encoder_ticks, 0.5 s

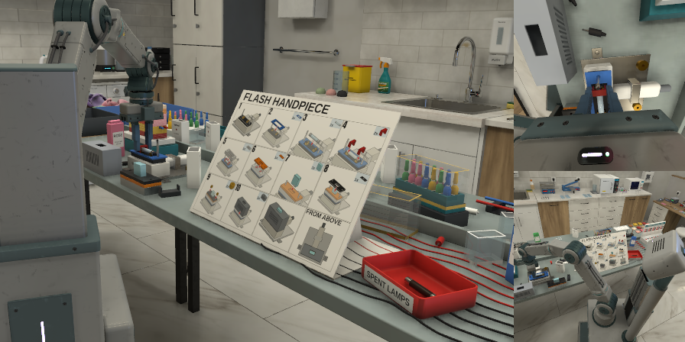R joints 25 28 -1 86 1 66 -48, 551 -244 79, 0 0 -100, 36 -93 0, 25. Torso joints 401. Base. Camera -893 -51 384, 91 -34 -25, -34 -94 2
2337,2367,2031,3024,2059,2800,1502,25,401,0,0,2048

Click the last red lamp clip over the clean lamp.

2336,2365,2030,3013,2059,2818,1508,37,401,0,0,2048
